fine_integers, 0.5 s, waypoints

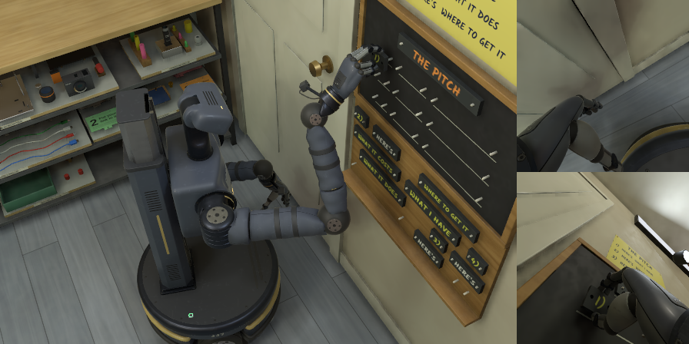R 550 -84 1179, 96 28 1, 0 -2 100, 38, tips 14 19 124, 24 72 126, 7 73 125, -10 43 56, -22 41 51. L 293 169 332, -32 -13 -94, -86 -36 35, 96, tips 15 12 123, 21 -106 124, 4 -106 125, -13 -107 122, -28 -104 102. Base. Camera 72 -1356 2207, 7 67 -73, 98 -17 -6
55003,-8405,117927,10706,13990,14267,3801,1412,1947,12419,2357,7229,12554,682,7268,12536,-962,4283,5581,-2185,4149,5076,29300,16893,33235,23625,-15685,-2841,9600,1504,1199,12308,2111,-10567,12423,400,-10620,12530,-1256,-10690,12154,-2815,-10436,10222,0,0,0

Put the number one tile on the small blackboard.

55983,-7989,117917,10743,13986,14236,2307,1825,5040,11504,2257,5830,12154,616,5774,12036,-972,4303,5571,-2138,4114,5136,29296,16897,33235,23624,-15684,-2841,9600,1504,1199,12308,2111,-10567,12423,400,-10620,12530,-1256,-10690,12154,-2815,-10436,10222,1,-2,2
